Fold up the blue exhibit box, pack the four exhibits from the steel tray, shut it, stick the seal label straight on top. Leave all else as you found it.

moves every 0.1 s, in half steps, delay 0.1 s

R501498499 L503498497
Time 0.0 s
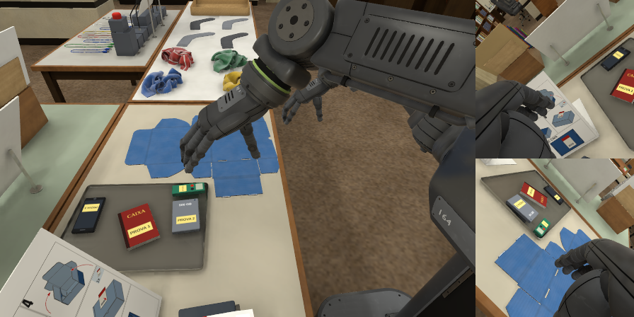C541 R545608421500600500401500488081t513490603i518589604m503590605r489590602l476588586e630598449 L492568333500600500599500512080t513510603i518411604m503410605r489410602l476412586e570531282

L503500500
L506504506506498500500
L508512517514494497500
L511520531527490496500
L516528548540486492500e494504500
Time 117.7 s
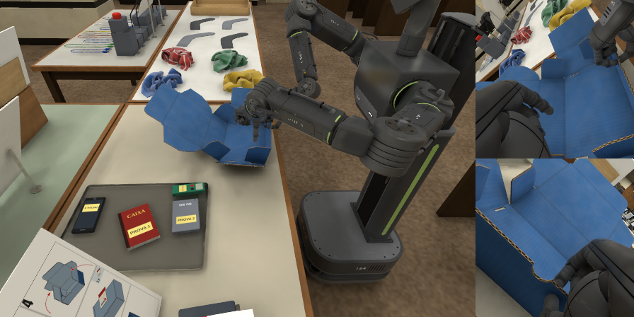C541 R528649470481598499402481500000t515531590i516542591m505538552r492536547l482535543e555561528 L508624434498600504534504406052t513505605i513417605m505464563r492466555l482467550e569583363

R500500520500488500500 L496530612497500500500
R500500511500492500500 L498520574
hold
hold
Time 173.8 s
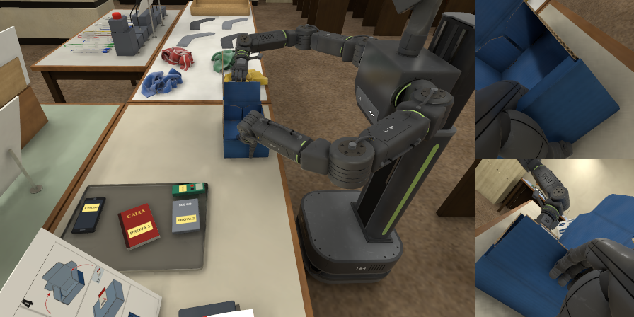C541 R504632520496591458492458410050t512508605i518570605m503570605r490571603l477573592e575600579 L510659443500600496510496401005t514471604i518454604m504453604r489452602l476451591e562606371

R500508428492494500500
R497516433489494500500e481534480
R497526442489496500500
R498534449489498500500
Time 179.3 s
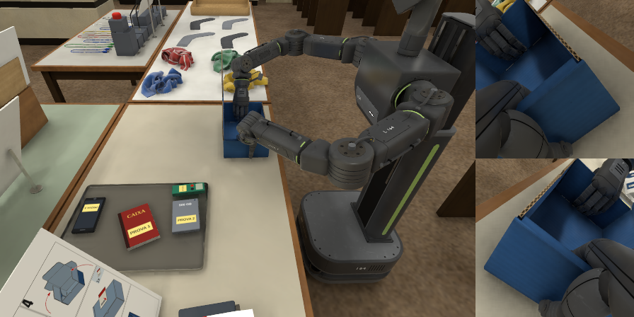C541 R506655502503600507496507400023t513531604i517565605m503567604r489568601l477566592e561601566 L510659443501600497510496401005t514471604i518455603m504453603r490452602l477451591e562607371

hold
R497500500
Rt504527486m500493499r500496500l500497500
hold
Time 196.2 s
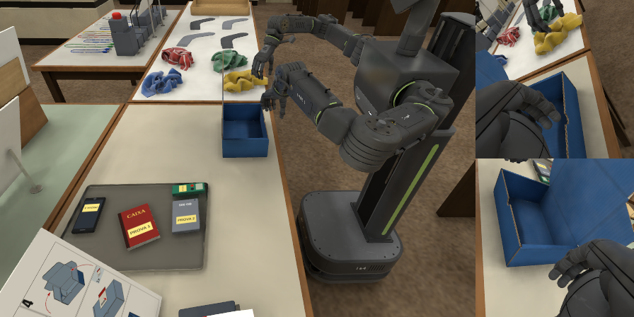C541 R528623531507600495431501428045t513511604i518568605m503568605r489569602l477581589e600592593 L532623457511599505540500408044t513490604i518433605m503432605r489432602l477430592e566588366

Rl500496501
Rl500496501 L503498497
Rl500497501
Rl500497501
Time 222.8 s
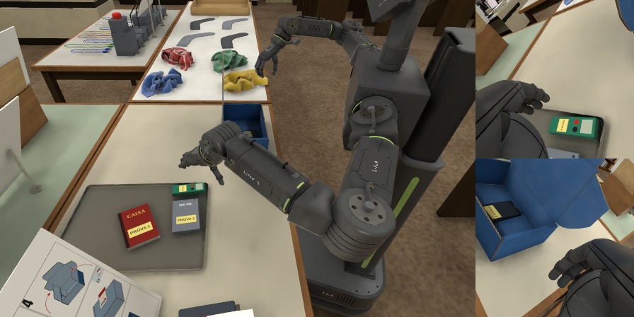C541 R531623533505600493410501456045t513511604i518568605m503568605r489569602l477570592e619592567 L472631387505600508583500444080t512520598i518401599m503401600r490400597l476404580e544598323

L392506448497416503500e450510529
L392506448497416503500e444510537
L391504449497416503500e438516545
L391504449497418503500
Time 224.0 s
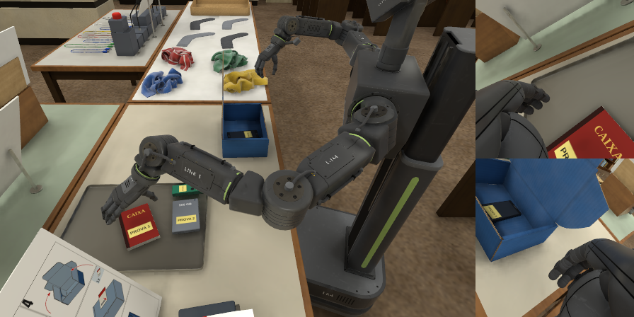C541 R531623533505600493410501456045t513511604i518568605m503568605r489569602l477570592e620592567 L429643368495600508588500548080t512520598i518401599m503401600r490400597l476404580e521606343

hold
hold
L501528501500502500500
L504556504
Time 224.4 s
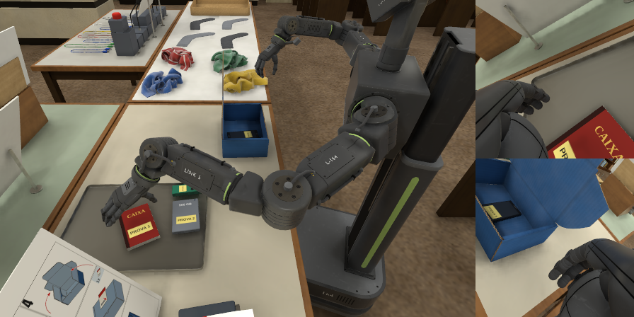C541 R531623533505600493410501456045t513511604i518568605m503568605r489569602l477570592e620592567 L429643368495600507588501548080t512520598i518401599m503401600r490400597l476404580e521606343

L504572504
L503570503500502500500
L501556501
L501540501
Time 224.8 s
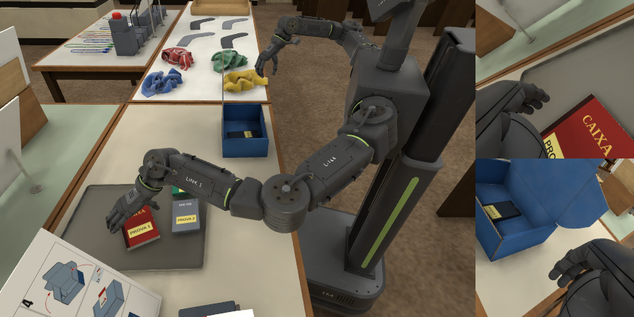C541 R531623533505600493410501456045t513511604i518568605m503568605r489569602l477570592e620592567 L429654368495600507588501547080t512520598i518401599m503401600r490400597l476404580e522610343

L503522500
hold
hold
hold
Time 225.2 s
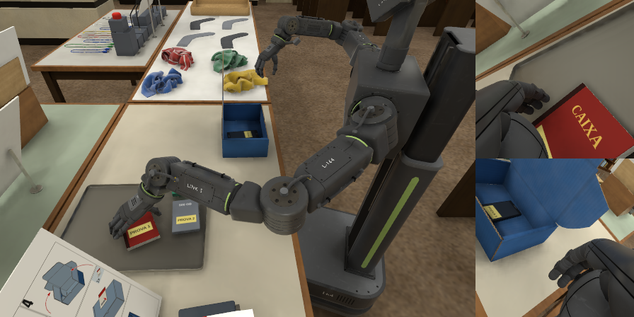C541 R531623533505600493410501456045t513511604i518568605m503568605r489569602l477570592e620592567 L430658368495600507588501547080t512520598i518401599m503401600r490400597l476404580e522611344

hold
hold
hold
L501498501
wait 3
Lt500497501i500505503m500503502r500503502l500507506
Lt500495502i500507504m500505503r500506503l500510507
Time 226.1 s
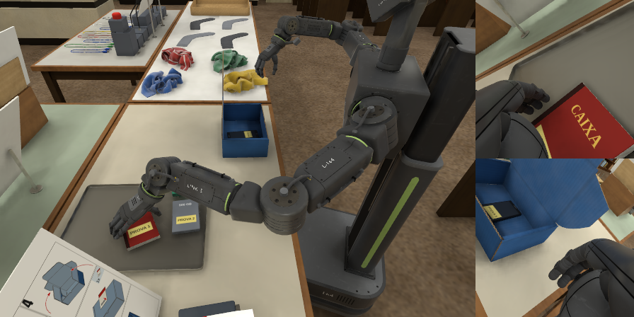C541 R531623533505600493410501456045t513511604i518568605m503568605r489569602l477570592e620592567 L429658368495600507588501547080t512520598i518402599m503401600r490401597l476406581e522611344

Li500507504m500505503r500506503l500509506
Lt500497502i500507504m500505503r500505503l500504503
Li500506503m500505503r500504503l500504502
Lt500499501i500506502m500505502r500504502l500504502
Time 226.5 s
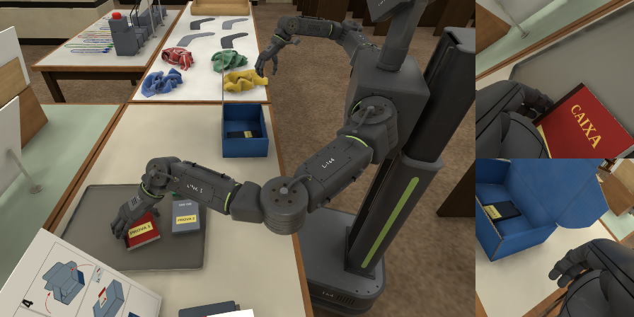C541 R531623533505600493410501456045t513511604i518568605m503568605r489569602l477570592e620592567 L429658368495600507588501547080t512515601i517412604m503408604r490408602l477417588e522611344

Lt500496502i500501500m500505501r500506501l500502501
Lt500495502m500505500r500506500l500502501
Lt500495502i500498499m500505500r500505500l500504502
Lt500496502m500506501r500505500l500504502
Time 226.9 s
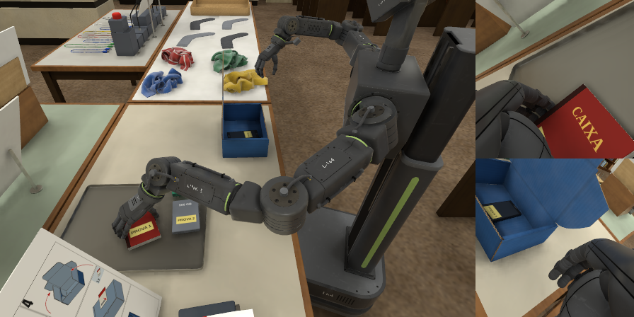C541 R531623533505600493410501456045t513511604i518568605m503568605r489569602l477570592e620592567 L430658369495600507588501547080t512511603i518412604m503414605r490414602l477420590e522611344

Lt500501500i500497499m500506501r500501500l500504502
Lt500490503i500499500m500502501r500501500l500496498
Lt501480504i500504501m500503500r500502500
Lt501472503i500509502m500504500r500503501
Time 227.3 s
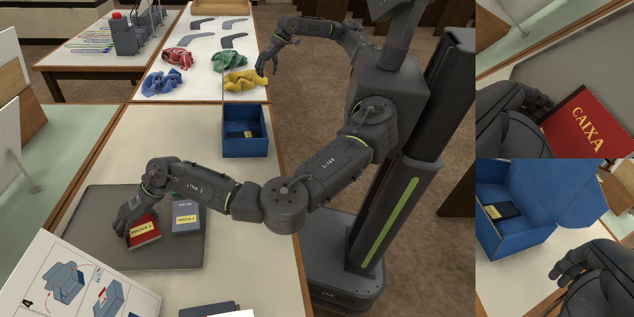C541 R531623533505600493410501456045t513511604i518568605m503568605r489569602l477570592e620592567 L430658369495600507588501547080t513509604i518411604m503414605r490415602l477419589e522611344

Lt500473502i500509502m500508500r500505501
Lt499476502i500508502m501511501r500507501
Lt498478502i500509503
hold
Lt498477502i500509502r501507501
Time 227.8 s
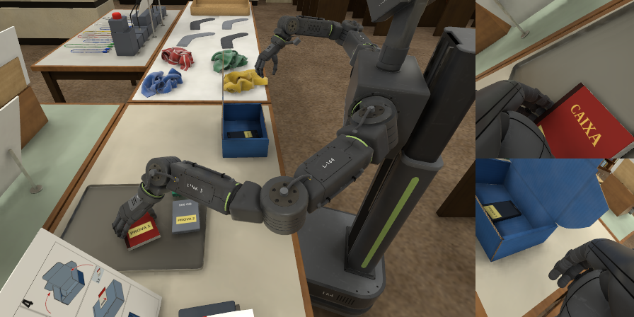C541 R531623533505600493410501456045t513511604i518568605m503568605r489569602l477570592e620592567 L429658368495600507588501547080t513506604i517412604m503413605r489414602l477417588e522611344

hold
hold
L503474500
L507446502e502478493
L518408507501502501500t497477502i500508502e505464485
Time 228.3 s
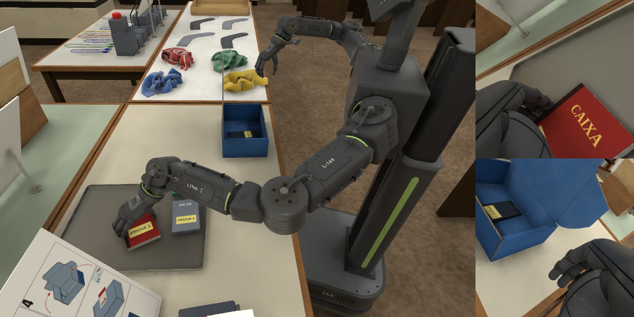C541 R531623533505600493410501456045t513511604i518568605m503568605r489569602l477570592e620592567 L430657368495600507588501547080t513507604i518413604m503414605r490414602l477417588e522610343

L535386516501508501500
L562390527500526500500
L583408537500548500500
L598438542500566500500
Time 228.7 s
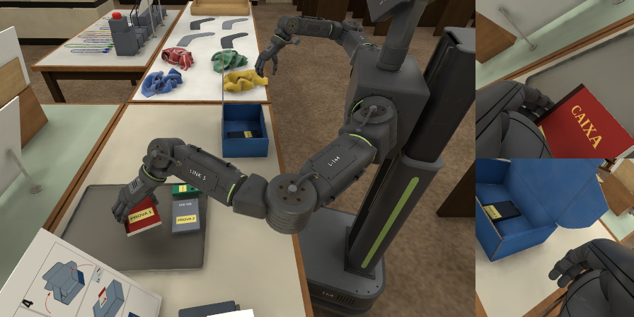C541 R531623533505600493410501456045t513511604i518568605m503568605r489569602l477570592e620592567 L435641372495600508592501540080t512507604i518413604m503414605r490414602l477417588e526604337

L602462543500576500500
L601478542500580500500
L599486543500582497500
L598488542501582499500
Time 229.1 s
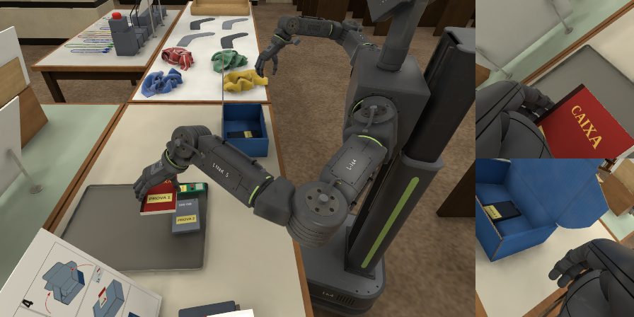C541 R531623533505600493410501456045t513511604i518568605m503568605r489569602l477570592e620592567 L453634379498600508600502495080t512507604i518413604m503414605r490414602l477417588e537600328

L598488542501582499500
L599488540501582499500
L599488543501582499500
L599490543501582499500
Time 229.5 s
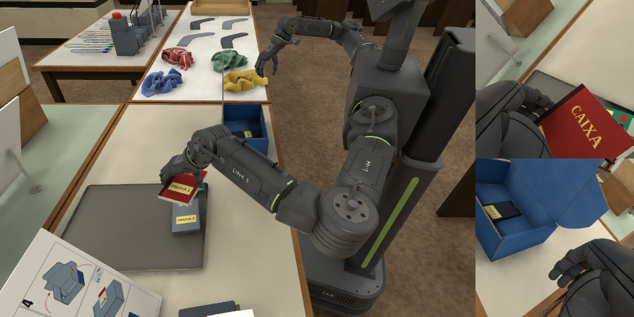C541 R531623533505600493410501456045t513511604i518568605m503568605r489569602l477570592e620592567 L467633385502600508590501457080t512507604i518413605m503414605r490414602l477417588e545597323

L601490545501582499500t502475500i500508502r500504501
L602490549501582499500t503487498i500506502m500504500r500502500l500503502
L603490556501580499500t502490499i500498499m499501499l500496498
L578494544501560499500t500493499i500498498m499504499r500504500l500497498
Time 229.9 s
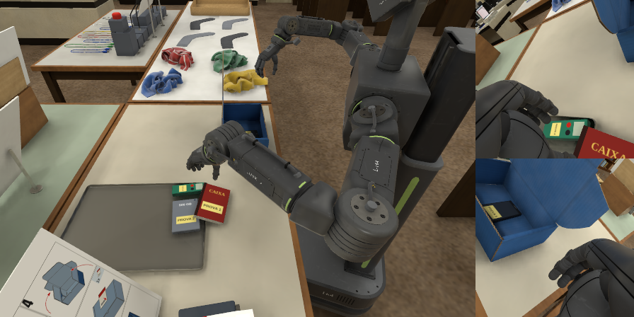C541 R531623533505600493410501456045t513511604i518568605m503568605r489569602l477570592e619592567 L483631393505600506562501422042t513479605i518422607m504425606r490420602l476419589e548596321

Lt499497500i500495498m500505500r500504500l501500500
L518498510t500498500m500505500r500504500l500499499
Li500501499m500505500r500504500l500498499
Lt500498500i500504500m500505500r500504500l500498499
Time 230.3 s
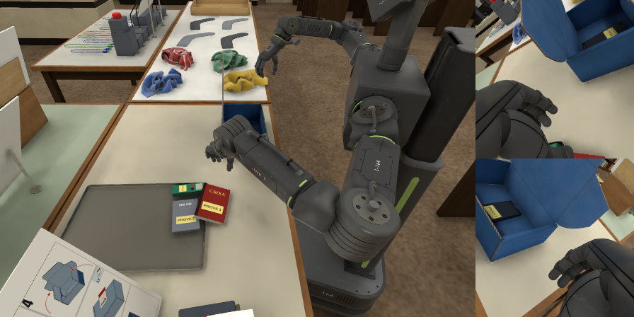C541 R531623533505600493410501456045t513511604i518568605m503568605r489569602l477570592e619592567 L490631398507600505545501411037t513474605i518418606m503431605r490425602l477415587e548596321

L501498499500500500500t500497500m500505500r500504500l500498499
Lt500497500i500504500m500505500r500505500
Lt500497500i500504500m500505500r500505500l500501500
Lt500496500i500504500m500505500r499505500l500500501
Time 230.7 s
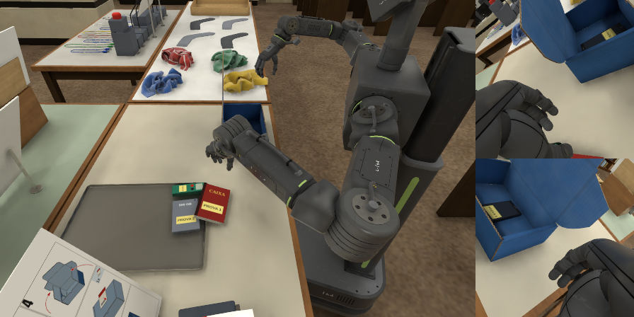C541 R531623533505600493410501456045t513511604i518568605m503568605r489569602l477570592e619592567 L490631397507600505545501411028t513471605i518424605m503437605r490431602l477414587e548596321

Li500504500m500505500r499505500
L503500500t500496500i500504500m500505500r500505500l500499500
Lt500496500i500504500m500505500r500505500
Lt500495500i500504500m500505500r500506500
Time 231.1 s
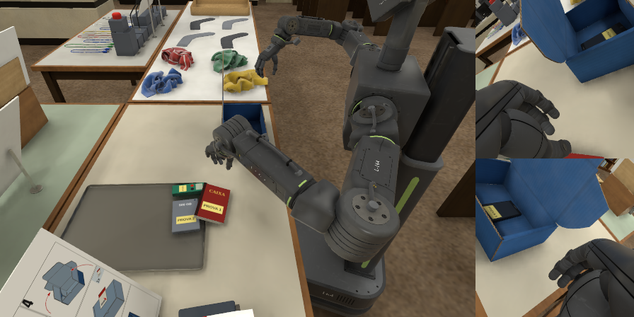C541 R531623533505600493410501456045t513511604i518568605m503568605r489569602l477570592e619592567 L490631397507600505545501411019t513467605i518428605m503442605r489436602l477414587e548596321

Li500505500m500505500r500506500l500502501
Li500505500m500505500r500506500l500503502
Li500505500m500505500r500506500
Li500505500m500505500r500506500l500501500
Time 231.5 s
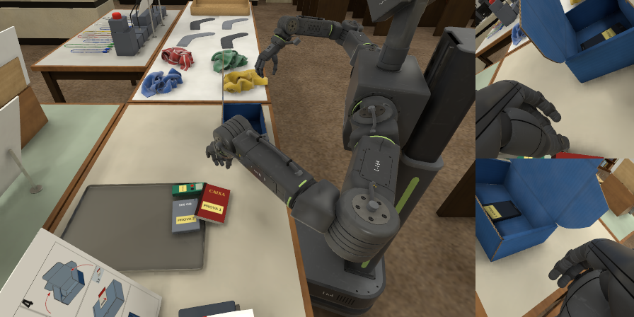C541 R531623533505600493410501456045t513511604i518568605m503568605r489569602l477570592e619592567 L491631397507600505545501411010t513463605i518434606m503448605r490443602l476416588e548596321

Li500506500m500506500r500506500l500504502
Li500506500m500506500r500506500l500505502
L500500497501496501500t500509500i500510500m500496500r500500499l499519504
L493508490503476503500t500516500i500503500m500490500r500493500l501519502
